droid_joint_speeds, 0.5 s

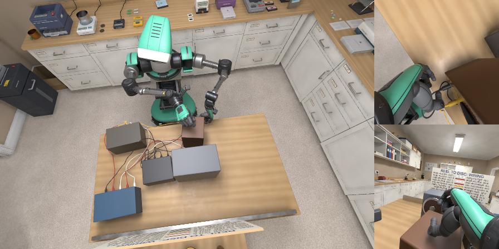R joints 126 1 -82 63 42 -47 88, 721 193 253, 50 56 -66, 82 -5 57, 22, tips 18 19 106, 17 70 108, 6 43 74, -10 40 66, -21 39 60. L joints 122 61 -88 93 98 -85 128, 618 243 56, 23 -73 -64, -10 -67 73, 18, tips 17 -24 106, 17 -70 108, 6 -44 73, -10 -40 64, -21 -39 58. Torso joints 104. Base. Camera 1123 148 1110, -43 0 -90, 11 99 -5

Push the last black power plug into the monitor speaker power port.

[0.13, 0.56, 0.07, 0.87, 0.19, -0.51, 0.20, 0.82, -0.001, 0.002, 0.000, 0.000, 0.000, 0.000, 0.000, 0.000, 0.000, 0.000, 0.000, 0.000, 0.000, 0.000, 0.000, 0.31, 0.38, 0.00, 0.53, -0.21, -0.37, -0.09, 0.82, 0.000, 0.000, 0.000, 0.000, 0.000, 0.000, 0.000, 0.000, 0.002, 0.000, 0.000, 0.000, -0.001, 0.001, 0.002, 0.001, 0.000, 0.000, 0.000]
